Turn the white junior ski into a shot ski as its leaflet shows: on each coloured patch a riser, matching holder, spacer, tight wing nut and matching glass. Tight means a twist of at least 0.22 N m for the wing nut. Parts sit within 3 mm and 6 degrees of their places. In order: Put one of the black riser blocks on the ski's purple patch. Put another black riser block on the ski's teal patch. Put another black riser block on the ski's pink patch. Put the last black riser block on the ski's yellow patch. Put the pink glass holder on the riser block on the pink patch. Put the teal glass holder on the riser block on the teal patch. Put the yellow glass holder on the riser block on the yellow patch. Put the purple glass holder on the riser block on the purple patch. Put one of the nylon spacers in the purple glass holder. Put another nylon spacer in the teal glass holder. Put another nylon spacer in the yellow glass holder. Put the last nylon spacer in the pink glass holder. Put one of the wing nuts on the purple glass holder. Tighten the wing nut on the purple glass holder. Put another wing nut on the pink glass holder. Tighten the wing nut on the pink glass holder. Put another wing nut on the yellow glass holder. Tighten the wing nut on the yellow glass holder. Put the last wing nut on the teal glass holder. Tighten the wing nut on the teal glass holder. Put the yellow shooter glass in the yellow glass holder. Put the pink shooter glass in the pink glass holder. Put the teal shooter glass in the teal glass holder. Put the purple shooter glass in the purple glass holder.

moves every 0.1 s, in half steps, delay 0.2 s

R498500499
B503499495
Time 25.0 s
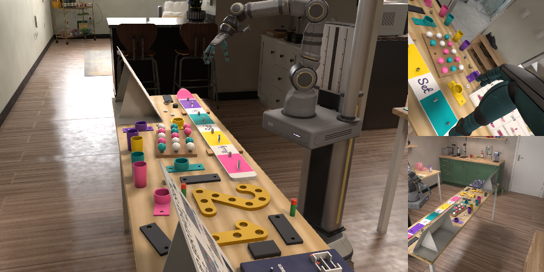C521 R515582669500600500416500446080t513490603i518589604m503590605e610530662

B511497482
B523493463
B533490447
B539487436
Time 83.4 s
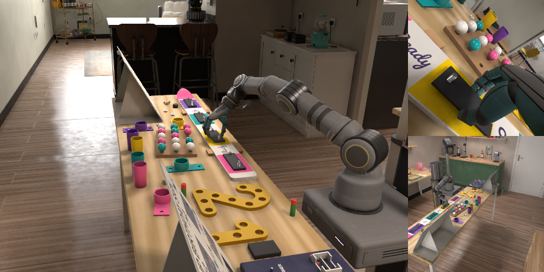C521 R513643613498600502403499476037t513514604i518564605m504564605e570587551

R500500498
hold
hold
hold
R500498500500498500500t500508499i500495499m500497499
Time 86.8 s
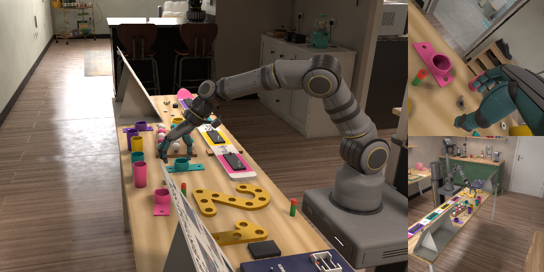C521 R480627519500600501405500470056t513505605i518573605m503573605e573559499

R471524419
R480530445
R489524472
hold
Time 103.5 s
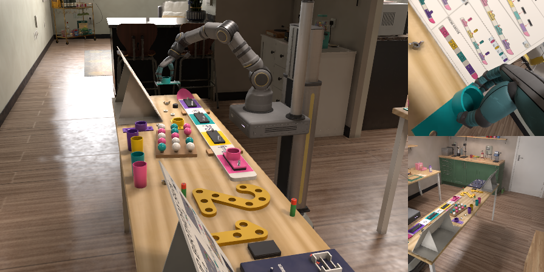C521 R452626772500600500412500452042t513511605i518565605m503566606e528561732

B499480500
B499486500
B500492500
hold
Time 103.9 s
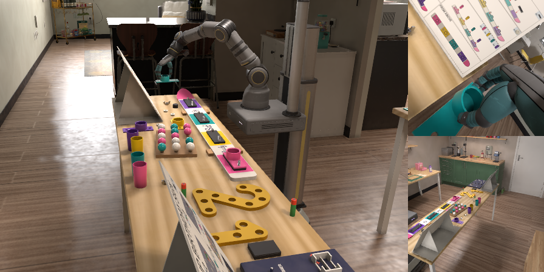C521 R450626782500600500412500452042t512511604i518565605m504567606e526561743

hold
hold
hold
R510496480500508500500t502514498
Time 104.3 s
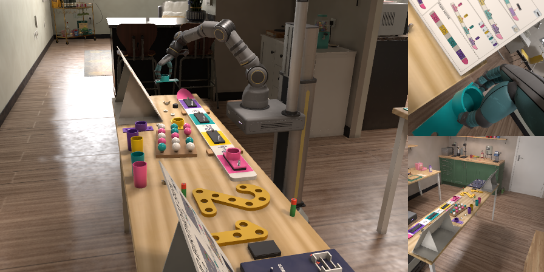C521 R450626783500600500412500452042t512511604i518565605m504567606e525561745

R519494456500518500500
R534492425500530500500
R544494407500538500500
R549496393500544500500
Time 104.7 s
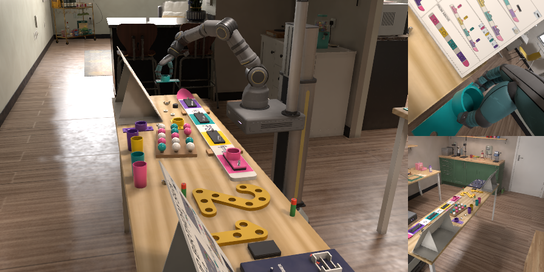C521 R451626779500600500410500457042t512511604i518565605m504566606e528559743

R553498387500546498500
R553500387500546498500
R551502391500542498500
R546500395500542500500
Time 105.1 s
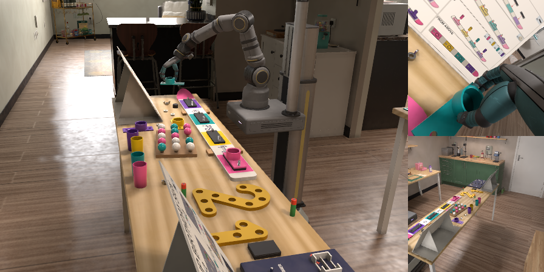C521 R459625762501600500402501480042t513511604i518565605m504566606e546549736

R544498397500540500500
R544496395500542502500
R547496391500544502500
R549496387500548502500
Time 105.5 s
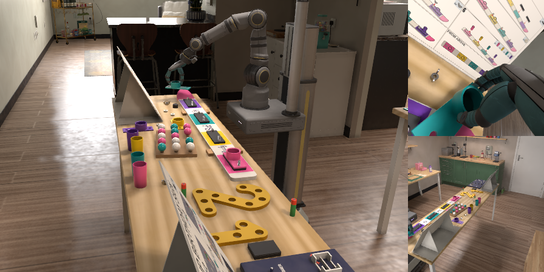C521 R467625744501600500400501503042t513511604i518565605m504566606e563546742

R551496385500550502500
R551498385500550500500
R551500385500550500500
R551500383500548500500
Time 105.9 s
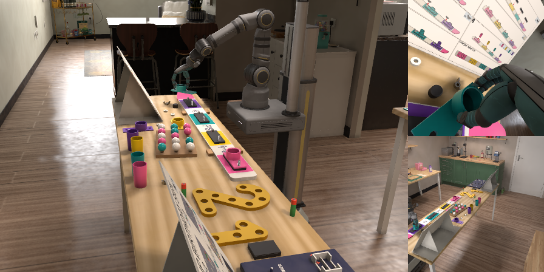C521 R475625726500600500404500529042t513511604i518565606m504566606e570546741

R553500383500548500500
R553500383498548500500
R553500383498548500500
R553502383498548498500
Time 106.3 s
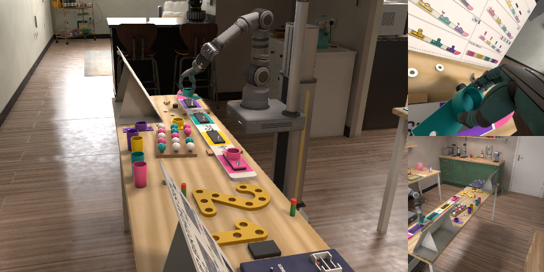C521 R484625707500600501415500553042t513511604i518565605m504566606e567546737

R553502383500548498500
R551506387500546498500
R548510395500544500500
R540518413500538500500
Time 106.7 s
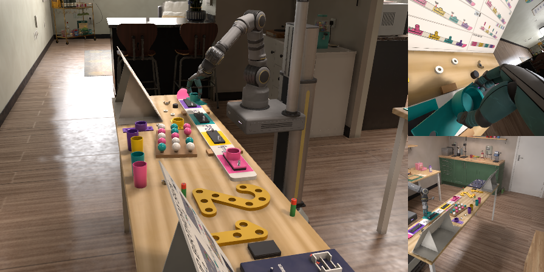C521 R492625687500600500433500574042t513511604i518565605m504566606e557547728

R529528439500528500500
R517530466
R506522486498508500500
hold
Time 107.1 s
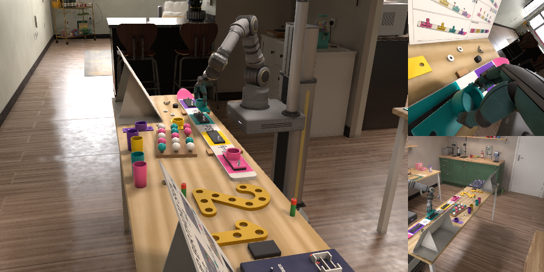C521 R499628673500600501450499586042t513511604i518565606m504566606e548552717

Rt502515498i499492498
hold
hold
hold
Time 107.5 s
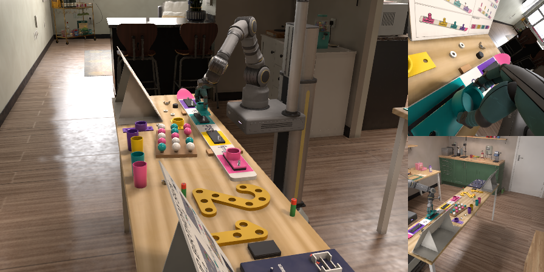C521 R499630672500600500451500587042t513511605i518565605m504566606e547553715

hold
hold
R498498504
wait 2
R500500502
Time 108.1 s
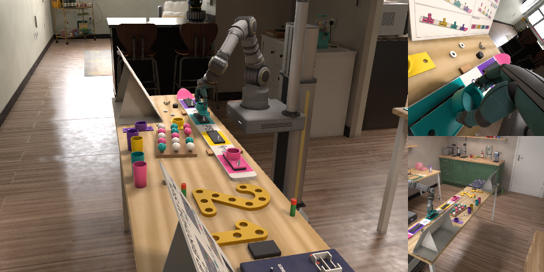C521 R499630672500600500451500587042t514511605i518565605m504566606e547553715

hold
Rt500515498m500494498
R498500502502496498500
R492502502504490498500
R490502502504488496500
R492504502
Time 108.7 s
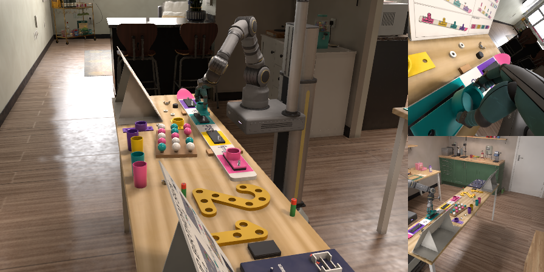C521 R499630672500600500451500587042t514511605i518565605m503566605e547553716

R496506502
R498510502
R500512502t499515498i499492499m501494499
R500516500
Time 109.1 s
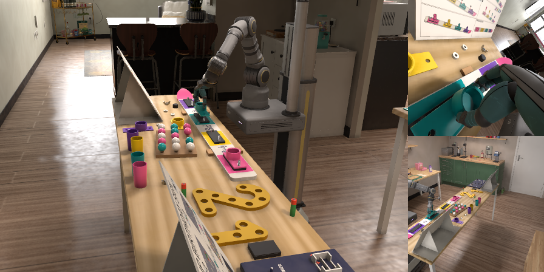C521 R498631673502600502447499585042t514511605i518565605m503566605e546553715

R500520500
R498524500
R498522502
R498518502
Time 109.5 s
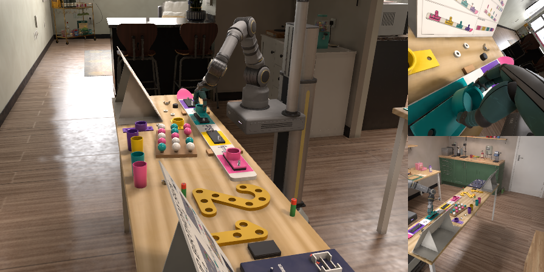C521 R498634673502600502447500585042t513511605i517566605m504566605e546554715

R500512502
hold
hold
hold
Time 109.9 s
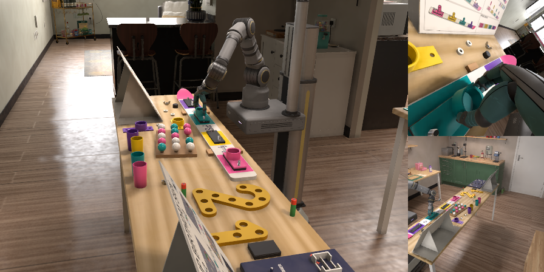C521 R498637672502600502447500585042t513511605i517566605m504566605e545554714

R500500502500498500500t499508499i500495500m500497499
R500500502500496500500t500501500i500499500m500499500
Rt500499500i500501500m500501500
R498498502500496500500t500498500i500501500m500502500
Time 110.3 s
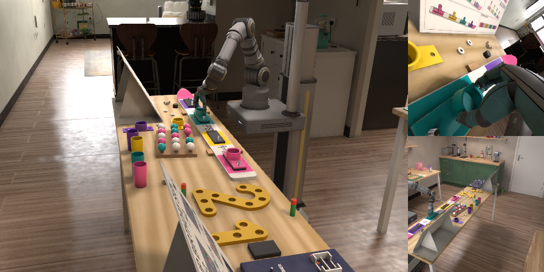C521 R498637672502600502447500584043t514511604i517566605m504566605e545554714

R498496502t499498500i500502500m500502500
R498492502t499498500i500503500m500503500
R500482502t499496500i500505500m500505500
R500472500t499498500i500503500m500503500
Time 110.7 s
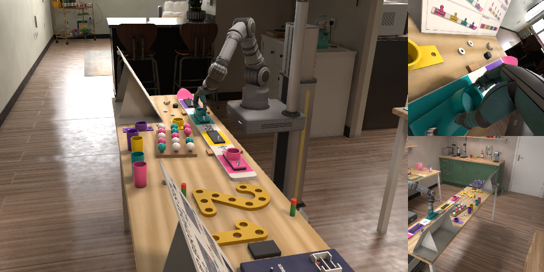C521 R498637673502600502445500583047t514508605i517568605m504568605e545554714

R500462500498500502500t499498500i500504500m500504500
R498460502496500502500m500502500
R498470502
R498484502498500502500
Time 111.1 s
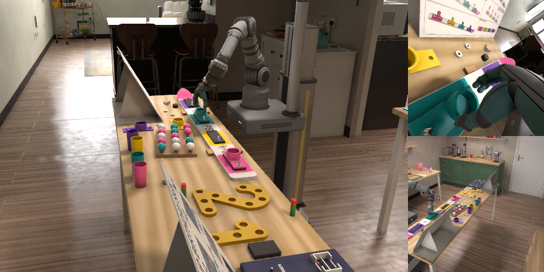C521 R498633672501600501445500583054t513505605i517572605m504573605e546553715

hold
hold
hold
hold
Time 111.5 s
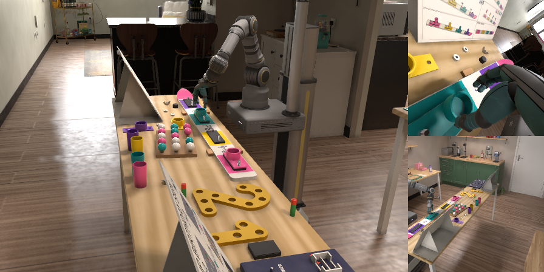C521 R498630672500600500445500583056t513505605i517574605m504573605e548552717

B498508500
B496519500
B494526500
B495520500
hold
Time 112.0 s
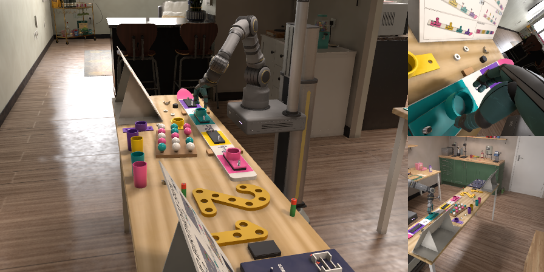C521 R499630670500600500445500583056t513505605i517574605m504573605e549552714

hold
R496498506
hold
hold
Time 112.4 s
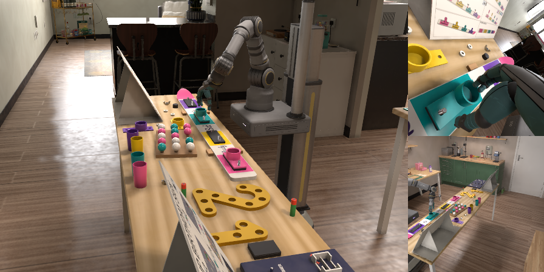C521 R502630665500600500445500583056t513505605i517574605m504573605e552552709

R478492493500502500500
R454484481
R419484466500506500500
R397488454500506500500
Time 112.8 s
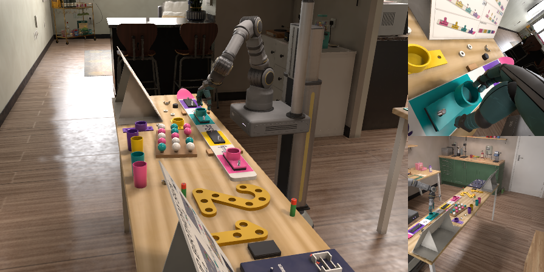C521 R502630665500600500445500583056t513505605i517574605m504573605e551552709

R387498451500506500500
R391508453500506500500
R413520462
R439530475498504502500
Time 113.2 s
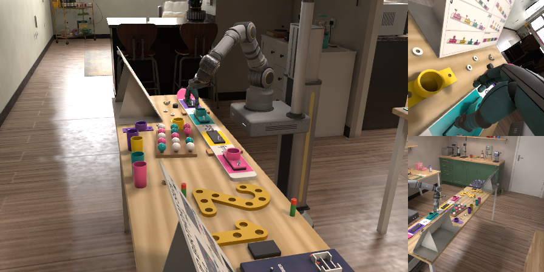C521 R487628659501600501448500585056t513505605i517574605m504573605e543559702

R468526487
hold
hold
R498500500
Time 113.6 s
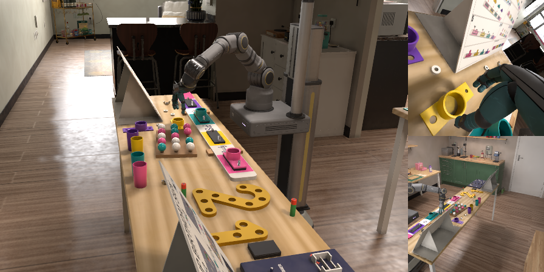C521 R476632654501600501450500587056t513505605i517574605m504573605e535569695

hold
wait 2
R500514502
R500528504
R500544504
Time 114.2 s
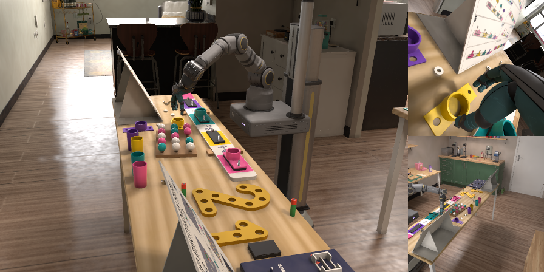C521 R475632653500600500450500586056t513505605i517574605m504573605e535569695

R500546502
R500542502
R500532502t500503500i500497500m500497500
R500522502t500505500i500495500m500495500
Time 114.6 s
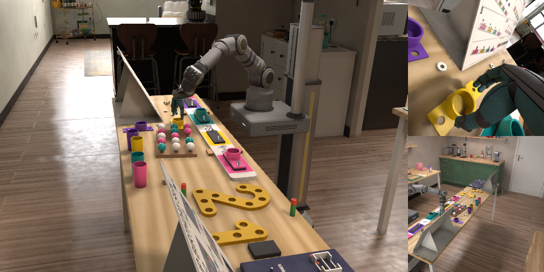C521 R475638654500600500450500587056t513505605i517574605m504573605e534570694

Ri500495500m500495500
Rt500504500i501495500m500495500
Rt500504500i501495500m500495500
Rt500504500i501500500m500495500
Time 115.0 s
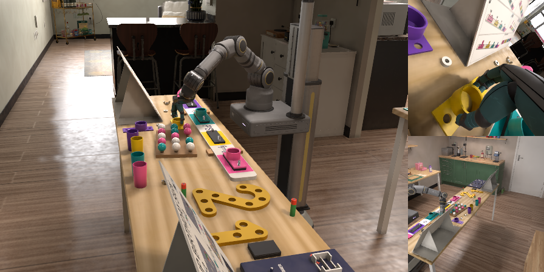C521 R475642654500600500450500587048t513509605i517570605m504569605e534571693

R498500502t500499500i500501500m500497500
Rt500505500i499497500m500499500
Rt500511499i499493500m500497499
R500488500500492500500t501515498i499490499m500496498
R500466500500478500500
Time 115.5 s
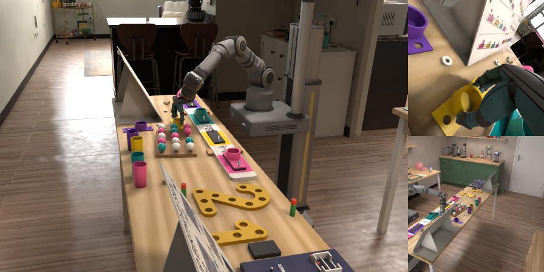C521 R475643654500600500450500586044t513509605i518567605m503566606e534571693

R504444500500456500500t501515498i500490499m500494499
R508430502500436500500
R518428500500420500500
R528432497500412500500
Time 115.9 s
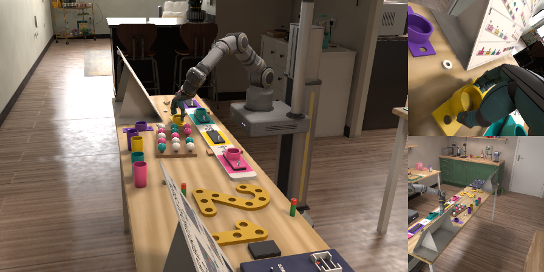C521 R475637653500600500438500579042t513511605i518567605m503566605e535568695

R542440495500408500500
R552450493500408500500
R562462493500408500500
R568474490500408500500
